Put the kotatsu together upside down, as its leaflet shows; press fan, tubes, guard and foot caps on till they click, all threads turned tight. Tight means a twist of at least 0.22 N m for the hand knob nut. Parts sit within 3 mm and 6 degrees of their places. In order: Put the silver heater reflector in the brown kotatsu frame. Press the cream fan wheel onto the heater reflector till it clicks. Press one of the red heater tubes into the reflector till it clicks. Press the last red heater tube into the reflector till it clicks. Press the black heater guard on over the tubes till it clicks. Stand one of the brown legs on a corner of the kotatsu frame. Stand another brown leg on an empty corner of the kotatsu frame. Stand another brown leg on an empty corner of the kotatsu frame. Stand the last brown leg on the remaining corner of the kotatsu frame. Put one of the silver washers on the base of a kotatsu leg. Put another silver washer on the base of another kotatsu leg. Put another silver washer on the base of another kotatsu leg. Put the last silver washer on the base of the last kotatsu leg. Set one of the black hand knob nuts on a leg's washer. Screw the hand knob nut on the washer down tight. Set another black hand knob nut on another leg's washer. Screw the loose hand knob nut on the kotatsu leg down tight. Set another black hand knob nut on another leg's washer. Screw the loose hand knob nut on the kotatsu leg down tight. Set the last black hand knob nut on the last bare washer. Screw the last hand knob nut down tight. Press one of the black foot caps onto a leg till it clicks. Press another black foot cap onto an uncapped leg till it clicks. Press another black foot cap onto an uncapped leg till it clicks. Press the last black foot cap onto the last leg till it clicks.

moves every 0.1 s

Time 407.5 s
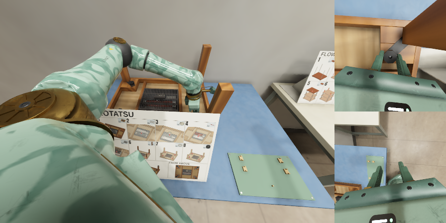C551 R647553224519598510521506402046e612526155 L542624339524597491465500406035e460545346 E548550

L499501500501563500490
L499501500501562500500e519507498
L499501500502563500500
L499501501502563499500
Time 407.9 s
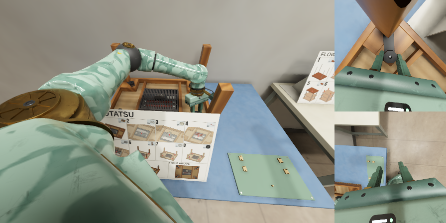C551 R647553224519598510521506402046e612527155 L542624339508596475405500468034e467548345 E548550

L499501501501562499500
L499501501501562499500
L500501501501543499500e518503495
L500501501501518499511
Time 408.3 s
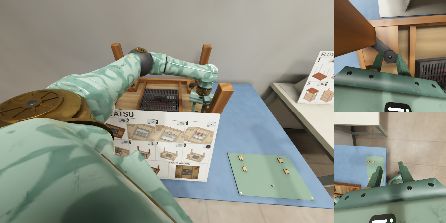C551 R647554224519598510521506402046e612527156 L541624339490596475407500538034e478551343 E548550

L500501501501484499500
L500501501500456499500
L500499500500441499500
L500498500500438499500e472490506
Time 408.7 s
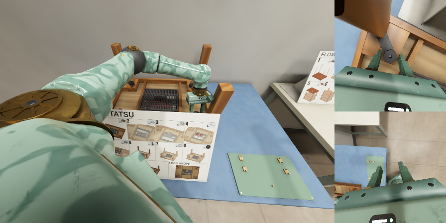C551 R647553224519598510521506402046e612527155 L542624339506597475403500477045e471550344 E548550

L501499500500437500500
L501499500499437500500
L500499500499438499500
L499499500499438499500
